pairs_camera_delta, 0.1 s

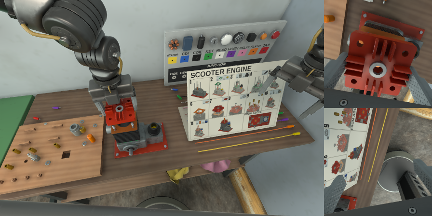R 358 -19 445, 0 61 79, 62 62 -48, 110. L -140 3 496, 0 61 79, 97 -18 14, 91. Base. Camera 607, 0 -61 -79

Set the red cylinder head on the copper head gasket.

R: position x=-1 y=+0 z=+0 rotation rx=+0.1 ry=+0.0 rz=+0.0 | L: position x=+1 y=+5 z=+5 rotation rx=+0.1 ry=+1.7 rz=+2.2 grip=-12 | base forward=+0 left=+0 turn_left=+0.0
